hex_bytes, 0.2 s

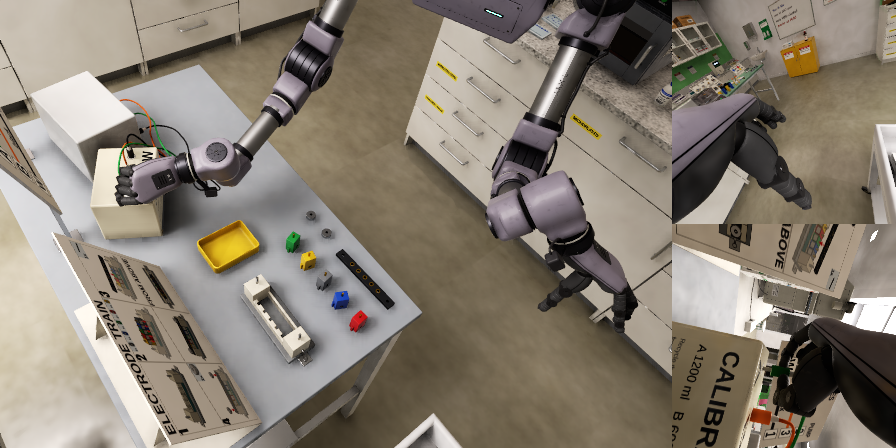R -349 854 669, -86 39 33, -42 -17 -89, 2, tips 15 33 108, 22 55 110, 5 45 63, -12 43 56, -28 40 51. L 500 688 349, 8 96 -28, -95 15 26, 96, tips 15 12 123, 26 -105 124, 5 -106 125, -16 -106 122, -40 -102 103. Base. Camera 1012, 11 81 58, 99 -13 0

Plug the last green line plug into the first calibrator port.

79D8177D3800800800FFF7FF80E7FA7F97F27F58008008008008008008008007F2800800800800800800000800800800800800800800800800800800800800800800800800800
